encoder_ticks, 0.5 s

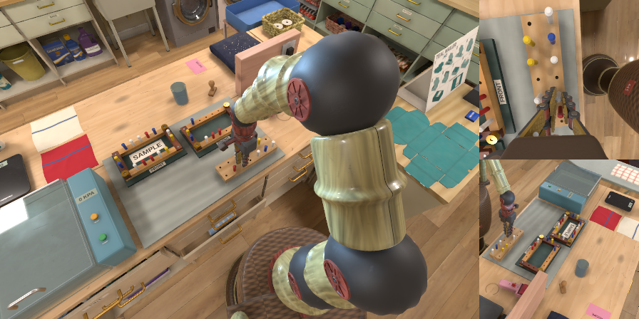R joints -8 0 39 107 0 34 78, 472 64 73, 0 0 -100, -94 -34 0, 11. Torso joints 246. Camera 42 177 841, 49 -11 -86, -22 -97 0
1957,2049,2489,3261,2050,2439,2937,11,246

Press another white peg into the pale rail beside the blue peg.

1945,2024,2431,3236,2048,2544,2977,0,246
